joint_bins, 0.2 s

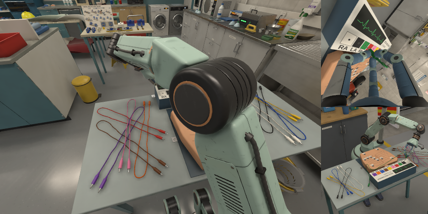R joints -26 24 65 -53 91 105, 570 51 163, 20 -72 -67, 18 -64 74, 10, tips 0 -18 147, 12 1 146, -10 0 145. Torso joints 86. Base. Head -13 46. Camera 80 192 484, 68 -16 -72, -22 -97 0

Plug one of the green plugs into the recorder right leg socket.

131 127 133 129 124 129 0 128 128 128 128 128 128 128 128 128 128 128 128 128 128 128
